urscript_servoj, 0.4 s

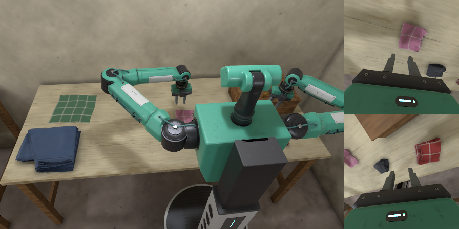R joints 128 91 -118 140 -78 88 -112, 348 -347 251, 4 17 -98, -30 -94 -18, 39. L joints 99 42 -102 120 -87 81 -100, 483 149 191, 0 0 -100, 5 -100 0, 36. Torso joints 629. Base. Camera -499 353 1169, 67 -11 -74, -12 -99 3
servoj([2.2397, 1.5848, -2.0511, 2.4511, -1.3594, 1.5357, -1.9549]) # right
rq_move(165) # right
servoj([1.7360, 0.7330, -1.7857, 2.0904, -1.5141, 1.4153, -1.7531]) # left
rq_move(171) # left
set_torso([0.629])
set_base([0.000, 0.000, 0.0000])

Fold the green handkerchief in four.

servoj([2.2396, 1.5871, -2.0512, 2.4509, -1.3599, 1.5369, -1.9563]) # right
servoj([1.7361, 0.7317, -1.7853, 2.0905, -1.5139, 1.4153, -1.7518]) # left
set_base([-0.008, 0.085, -0.0027])
